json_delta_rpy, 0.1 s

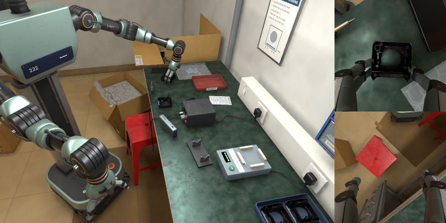R 653 -239 117, 0 0 -100, 0 100 0, 126, tips 0 -75 146, 12 74 147, -12 74 147. L 296 647 21, -26 -4 -97, -14 99 0, 74, tips 0 48 145, 12 -43 147, -12 -43 147. Camera 1005 -404 773, -44 63 -64, 82 57 -1

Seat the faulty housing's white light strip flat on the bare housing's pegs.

{"right": {"position": {"x": -0.2, "y": 4.9, "z": -0.4}, "rotation": {"roll": 0.7, "pitch": 0.8, "yaw": -2.0}, "thumb": {"thumb_x": 0.0, "thumb_y": 1.0, "thumb_z": 0.0}, "index": {"index_x": 0.0, "index_y": -1.0, "index_z": 0.0}, "middle": {"middle_x": 0.0, "middle_y": -1.0, "middle_z": 0.0}}, "left": {"position": {"x": 0.0, "y": 0.2, "z": 12.6}, "grip": 0.47}}
